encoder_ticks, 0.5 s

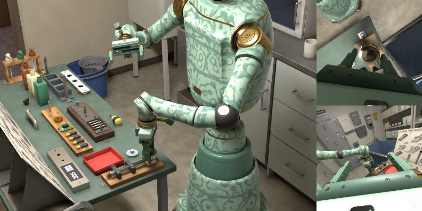R joints 23 45 -19 132 -103 43 -31, 424 -90 341, 40 91 -7, 90 -41 -12, 110. L joints 57 33 -65 94 97 -115 -128, 473 180 69, -1 1 -100, 63 78 0, 68. Torso joints 360. Base. Camera 1173 1668 1220, -39 -77 -50, -88 46 -3
2304,2562,1826,3551,874,2541,1693,110,2696,2429,1313,3117,3151,739,588,68,360,0,0,2048

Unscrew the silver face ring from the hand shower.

2303,2562,1826,3551,875,2541,1691,110,2700,2432,1307,3117,3151,750,813,43,360,0,0,2048
